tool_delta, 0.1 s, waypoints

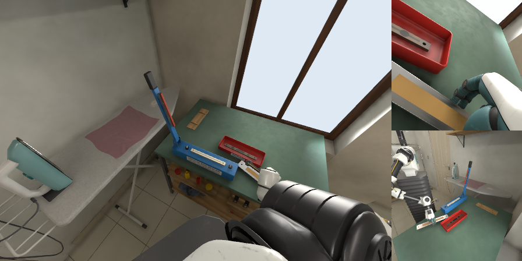R 367 772 357, 0 100 0, 74 0 67, 43, tips 15 17 124, 24 75 126, 7 75 125, -10 43 56, -22 42 51. Base. Head -33 46. Camera 793, 0 72 69, 100 0 0

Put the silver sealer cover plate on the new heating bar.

R500501483500501500486t501521496i499489498m500489497r500501500l500500500 B501500500 E503499
